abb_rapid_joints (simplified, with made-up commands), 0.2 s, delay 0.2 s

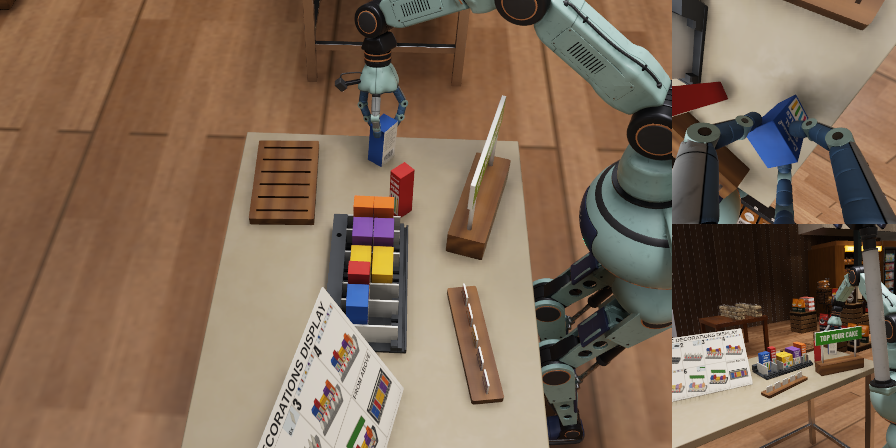R joints 22 42 74 19 68 64, 538 -154 98, -5 29 -95, -9 -95 -29, 43, tips 0 -37 146, 13 7 145, -31 19 146. Torso joints 281. Base. Camera 494 1274 1389, 7 -65 -75, -100 -8 -2
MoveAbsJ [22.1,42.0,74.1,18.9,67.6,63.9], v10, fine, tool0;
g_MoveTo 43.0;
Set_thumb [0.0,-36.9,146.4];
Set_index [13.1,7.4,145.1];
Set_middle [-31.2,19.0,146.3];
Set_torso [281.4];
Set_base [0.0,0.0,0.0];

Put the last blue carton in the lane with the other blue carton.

MoveAbsJ [21.9,37.1,75.6,18.6,70.7,65.2], v200, fine, tool0;
g_MoveTo 27.6;
Set_thumb [0.0,-28.4,144.5];
Set_index [4.7,2.7,140.5];
Set_middle [-20.1,11.4,142.9];
Set_base [-0.1,-0.1,0.0];
